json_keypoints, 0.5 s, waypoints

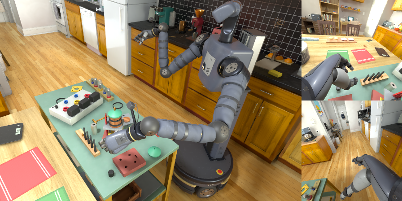R 498 -460 1041, 72 15 -68, 21 -98 0, 96, tips 15 -12 123, 21 106 124, 4 106 125, -13 107 122, -28 104 102. L 708 434 916, 40 -58 -70, -82 -57 0, 14, tips 15 -26 124, 15 -67 125, 6 -43 74, -10 -40 66, -22 -39 60. Base. Camera 639 1048 1547, -15 -81 -57, -99 14 6
{"right": {"points": [412.4, -478.6, 1122.5, 486.2, -403.6, 1040.7, 510.5, -517.0, 1040.8], "thumb": [14.9, -12.0, 123.1], "index": [21.1, 105.7, 124.2], "middle": [3.9, 106.3, 125.3], "ring": [-12.5, 106.7, 121.6], "little": [-28.1, 104.4, 102.2]}, "left": {"points": [659.8, 503.8, 1000.3, 694.2, 424.0, 915.8, 722.2, 443.5, 915.7], "thumb": [14.8, -26.1, 124.4], "index": [15.5, -66.9, 125.3], "middle": [6.2, -43.5, 74.0], "ring": [-10.0, -40.0, 66.2], "little": [-21.5, -39.2, 59.6]}, "base": [0.0, 0.0, 0.000]}

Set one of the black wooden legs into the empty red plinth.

{"right": {"points": [412.4, -478.7, 1122.5, 486.2, -403.6, 1040.7, 510.5, -517.1, 1040.8]}, "left": {"points": [720.0, 425.7, 883.2, 754.4, 346.7, 798.0, 782.6, 366.2, 798.1], "thumb": [14.8, -26.0, 124.4], "index": [15.2, -67.2, 125.3], "middle": [6.3, -43.5, 73.1], "ring": [-10.0, -40.1, 66.0], "little": [-20.9, -39.2, 58.9]}}
